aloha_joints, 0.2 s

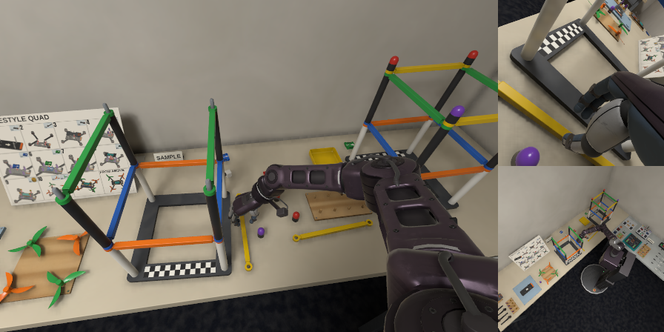R joints 59 45 -96 74 117 -36 -70, 482 -169 822, -1 -1 -100, 26 96 -1, 28, tips 13 19 104, 17 60 105, 4 60 105, -11 60 102, -23 61 92. Torso joints 759. Base. Head -23 47. Camera 125 -34 1480, 63 -26 -73, -39 -92 0
[1.037, 0.790, -1.677, 1.284, 2.037, -0.632, -1.227, 0.35, 0.013, 0.019, 0.104, 0.017, 0.060, 0.105, 0.004, 0.060, 0.105, -0.011, 0.060, 0.102, -0.023, 0.061, 0.092, 0.759, 0.000, 0.000, 0.000, -0.399, 0.821]

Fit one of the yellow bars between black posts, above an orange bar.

[1.023, 0.774, -1.667, 1.258, 2.041, -0.634, -1.254, 0.35, 0.013, 0.020, 0.104, 0.017, 0.060, 0.105, 0.004, 0.060, 0.105, -0.011, 0.060, 0.102, -0.023, 0.061, 0.092, 0.759, 0.000, 0.000, 0.000, -0.399, 0.823]
